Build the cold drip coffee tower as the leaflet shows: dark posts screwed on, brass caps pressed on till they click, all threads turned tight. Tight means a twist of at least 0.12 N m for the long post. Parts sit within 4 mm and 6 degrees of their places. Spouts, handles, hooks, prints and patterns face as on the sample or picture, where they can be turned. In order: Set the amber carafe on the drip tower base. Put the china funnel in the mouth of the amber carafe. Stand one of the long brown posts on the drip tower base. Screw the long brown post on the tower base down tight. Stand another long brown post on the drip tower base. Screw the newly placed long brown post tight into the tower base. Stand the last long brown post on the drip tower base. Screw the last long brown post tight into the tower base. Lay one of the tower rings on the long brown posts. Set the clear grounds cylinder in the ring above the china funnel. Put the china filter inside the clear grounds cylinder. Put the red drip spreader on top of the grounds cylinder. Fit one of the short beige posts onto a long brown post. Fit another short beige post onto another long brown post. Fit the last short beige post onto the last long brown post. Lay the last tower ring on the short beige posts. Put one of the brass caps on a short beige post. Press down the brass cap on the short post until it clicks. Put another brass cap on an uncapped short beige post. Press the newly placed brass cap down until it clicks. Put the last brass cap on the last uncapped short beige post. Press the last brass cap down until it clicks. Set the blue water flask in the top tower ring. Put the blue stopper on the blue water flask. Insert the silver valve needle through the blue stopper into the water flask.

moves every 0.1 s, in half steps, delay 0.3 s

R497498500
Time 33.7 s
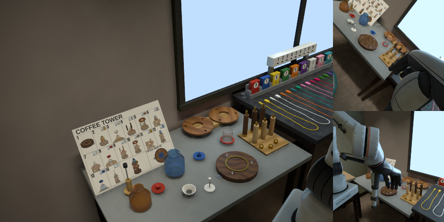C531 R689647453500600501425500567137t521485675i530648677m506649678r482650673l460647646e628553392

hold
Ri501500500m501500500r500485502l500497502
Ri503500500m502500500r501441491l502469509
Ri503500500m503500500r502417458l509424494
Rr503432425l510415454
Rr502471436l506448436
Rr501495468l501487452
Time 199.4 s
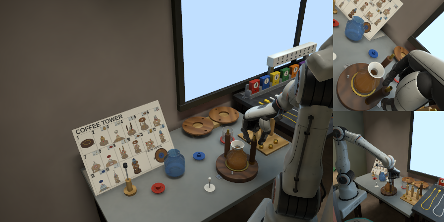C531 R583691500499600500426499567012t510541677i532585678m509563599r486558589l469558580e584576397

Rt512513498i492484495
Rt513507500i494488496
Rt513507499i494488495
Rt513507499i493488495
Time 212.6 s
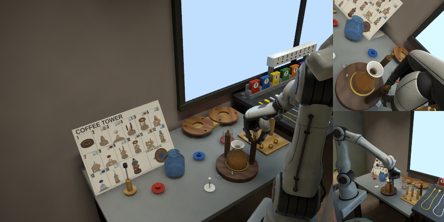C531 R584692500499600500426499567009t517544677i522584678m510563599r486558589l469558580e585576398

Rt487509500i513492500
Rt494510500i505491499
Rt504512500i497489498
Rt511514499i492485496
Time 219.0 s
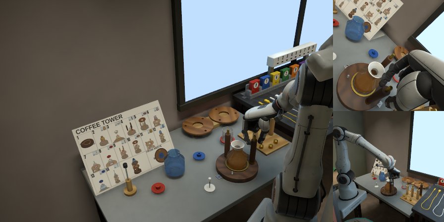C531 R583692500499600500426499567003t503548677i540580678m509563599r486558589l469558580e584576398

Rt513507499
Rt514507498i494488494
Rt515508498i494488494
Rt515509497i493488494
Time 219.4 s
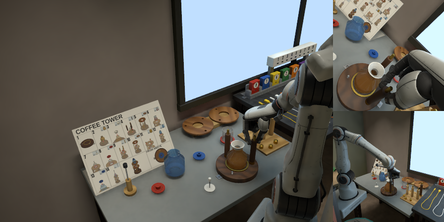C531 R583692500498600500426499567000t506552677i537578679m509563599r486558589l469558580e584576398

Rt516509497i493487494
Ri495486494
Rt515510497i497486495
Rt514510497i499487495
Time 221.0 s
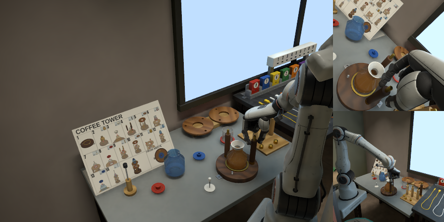C531 R583692500499600500426499567000t503549677i539579678m509563599r486558589l469558580e584576398

Rt514507499i494488495
Rt514508498i493488494
Rt514508497i493487494
Rt515509497i494487494
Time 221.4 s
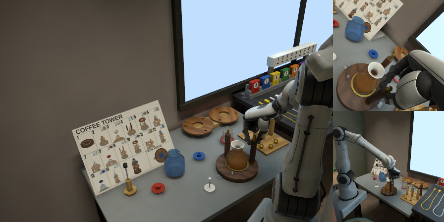C531 R583692500499600500426499567000t507552677i536579679m509563599r486558589l469558580e584576398

Rt515509497i495486494
Rt515510497
Rt515510497i498487495
Rt509492501i498503500
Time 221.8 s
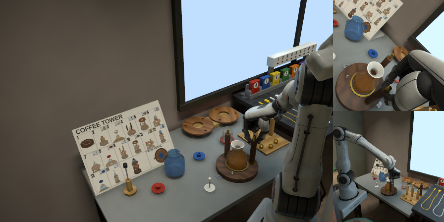C531 R583692501499600500426499567000t510551675i528581678m509563599r486558589l469558580e585576398

Rt508489501i499507500
Rt507489502
Rt498496501i504503500
Rt490501500i510499500
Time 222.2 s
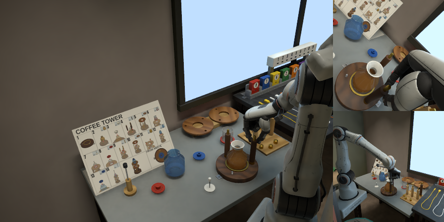C531 R584692501499600500426499567005t515546676i523582678m509563599r486558589l469558580e585576398

Rt485506500i514495500
Rt486509500i512492500
Rt494510500i505491500
Rt505512499i498489498
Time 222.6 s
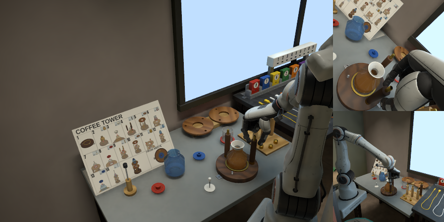C531 R583692500499600500426499567013t512541677i531586678m509563599r486558589l469558580e584576397

Rt512514498i493485495
Rt514508500i493487496
Rt512507500i493488496
Rt513507499i493488495
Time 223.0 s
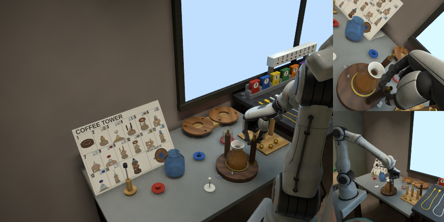C531 R583692500499600500426499567000t506553677i539577678m509563599r486558589l469558580e584576398

Rt514507498i493488494
Rt514508497i493488494
Rt515509497i494487494
Rt515509497i494487494
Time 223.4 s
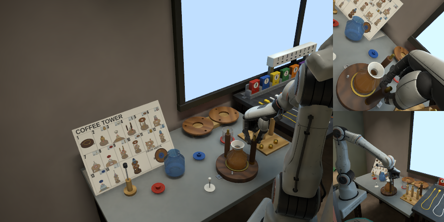C531 R583692500499600500426499567000t508552677i535579679m509563599r486558589l469558580e584576398

Rt515509497
R499498493t515510497i497486495
Rt509492501i497502500
Rt508490502i499505501
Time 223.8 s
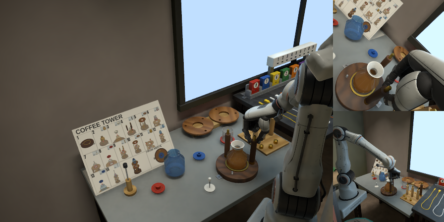C531 R584692501499600500426499567000t511552675i526581678m509563599r486558589l469558580e585576398

Rt507489502i500507501
Rt501495501i503504500
Rt493499500i508501500
Rt486504500i513496500
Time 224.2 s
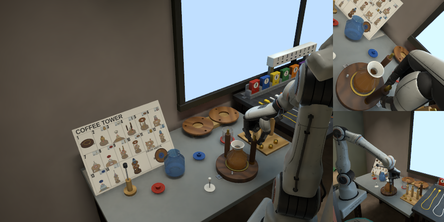C531 R584692500499600500426499567011t519542677i523585678m510563599r486558589l469558580e585576398

Rt485509500i514492500
Rt491510499i508492499
Rt501511499i500490498
Rt509513499i494487496
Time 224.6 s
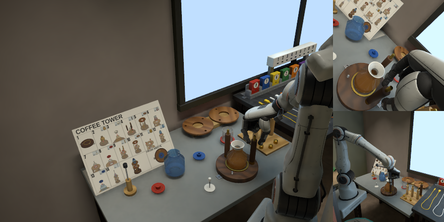C531 R583692500499600500426499567011t509542677i534584678m509563599r486558589l469558580e584576397

Rt512513498i492484495
Rt512507500i493488496
Rt513507499
Rt514507499i494488495
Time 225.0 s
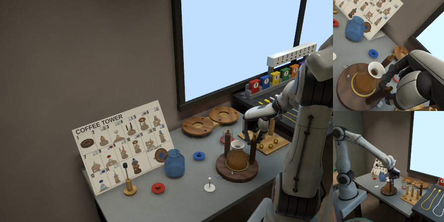C531 R583692500499600500426499567000t506553677i538577678m509563599r486558589l469558580e584576398

Rt514508498i493488494
Rt515508497i493488494
Rt515509497i493487494
Rt516509497i495486494
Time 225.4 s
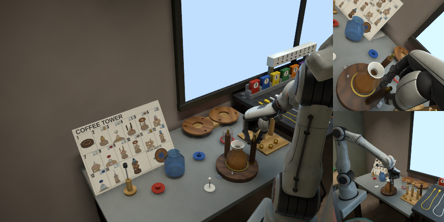C531 R583692500499600500426499567000t508552676i535579679m509563599r486558589l469558580e584576398

Ri496486495
Rt515510497
Rt508491501i498504500
Rt507488502i499508501
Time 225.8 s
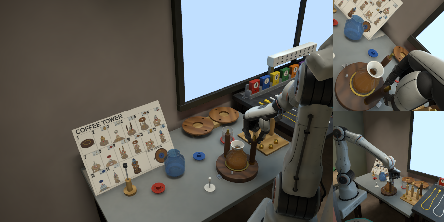C531 R584692501499600500426499567000t512551675i525580678m509563599r486558589l469558580e585576398

Rt506489502i501507500
Rt497497501i506503500
Rt488502500i511498500
Rt485507500i514494500
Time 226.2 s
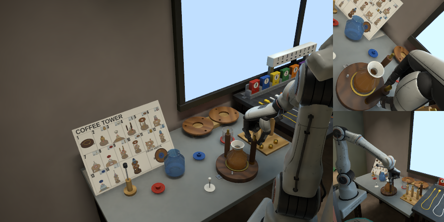C531 R583692500499600500426499567012t519541677i522586678m510563599r486558589l469558580e585576398

Rt487509500i511492500
Rt497510500i504491499
Rt506512499i496488497
Rt512514498i492485495
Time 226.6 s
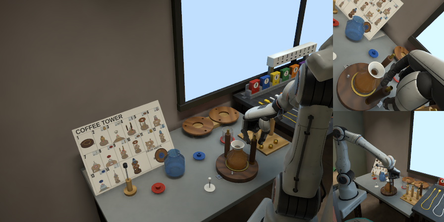C531 R583692500499600500426499567008t506544677i537583678m509563599r486558589l469558580e584576397

Rt513508499i493488496
Rt513507499
Ri494488496
Rt514508498i494488495
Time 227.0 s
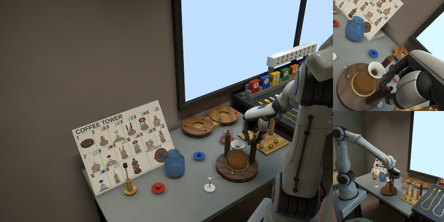C531 R583692500499600500426499567000t506553677i537578678m509563599r486558589l469558580e584576398

Rt514508497i493487494
Rt515509497i493487494
Rt516509497
Rt515510497i496486494
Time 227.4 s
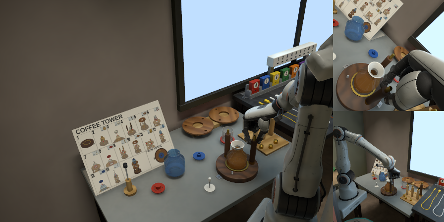C531 R583692500498600500426499567000t508552676i533580679m509563599r486558589l469558580e584576398

Rt515510497
Rt509492502i497503500
Rt508489501i499506500
Rt507489501i500507500
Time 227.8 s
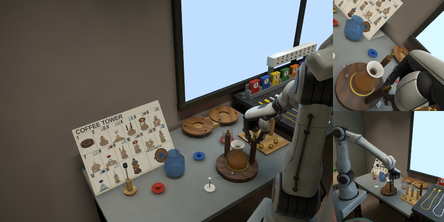C531 R584692501499600500426499567000t512551675i524580678m509563599r486558589l469558580e585576398

Rt499496500i503504500
Rt491501500i509500500
Rt485505500i513495500
Rt486509500i513492500
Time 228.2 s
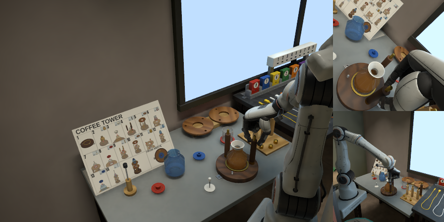C531 R583692500499600500426499567013t520540676i523586677m510563599r486558589l469558580e584576398

Rt493509500i507492500
Rt503511500i499490498
Rt510513499i493486496
Rt512513498i492484495
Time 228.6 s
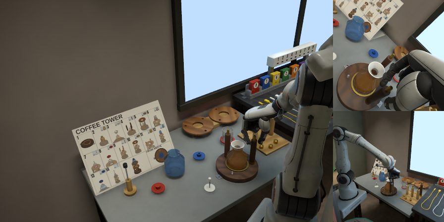C531 R583692500499600500426499567005t503546677i539581678m509563599r486558589l469558580e584576398

Rt513507499i494488496
Ri494488495
Rt514507499i494489495
Rt514508498i493488494
Rt515509497i493487494
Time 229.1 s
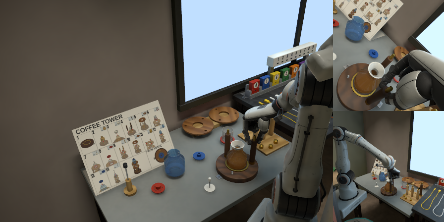C531 R583692500498600500426499567000t506552677i537577679m509563599r486558589l469558580e584576398

Rt516509497i494487494
Rt516510497i496486495
Rt515510497i497486495
Rt514510497
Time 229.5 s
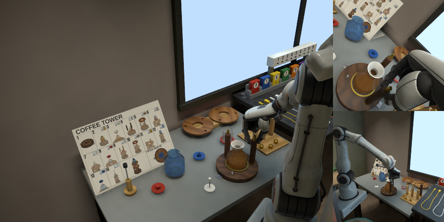C531 R583692501499600500426499567000t509551676i530581678m509563599r486558589l469558580e585576398

Rt508491502i498504500
Rt507488502i500508500
Rt505489501i501507500
Rt496497500i507502500
